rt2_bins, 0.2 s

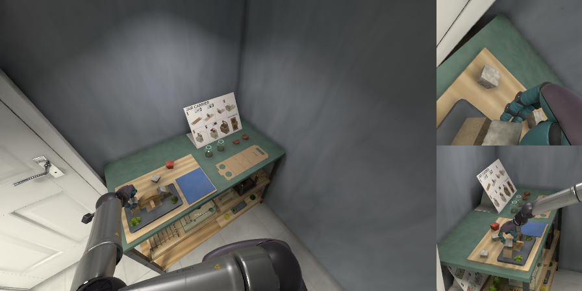R 429 500 110, 7 -16 -98, 91 42 0, 35, tips 15 20 124, 24 70 126, 6 70 125, -10 42 56, -22 41 51. Camera 22 145 839, 70 -11 -71, -15 -99 0

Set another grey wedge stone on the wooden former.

0 129 127 123 128 128 128 200 128 128 128 128 128 128 128 128 128 128 128 128 128 128 128
